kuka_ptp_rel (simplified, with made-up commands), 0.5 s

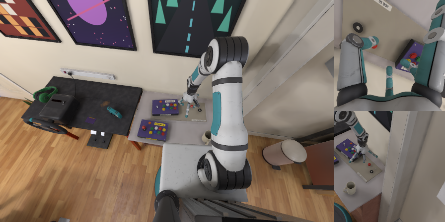R joints -7 49 105 1 25 -59, 559 59 108, 0 0 -100, 42 91 0, 68, tips 0 -51 146, 113 -37 129, 22 30 139, -22 31 141, -111 -36 131. Torso joints 696. Camera 8 191 971, 48 3 -87, 6 -100 0

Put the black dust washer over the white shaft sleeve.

PTP_REL {A1 9.28, A2 1.58, A3 -0.75, A4 -0.04, A5 -0.82, A6 -9.25}
GRIP(42.1)
SET_thumb({thumb_x 0.0, thumb_y 16.8, thumb_z -14.0})
SET_middle({middle_x -3.3, middle_y -4.5, middle_z -2.7})
SET_ring({ring_x 4.6, ring_y -6.1, ring_z -3.6})
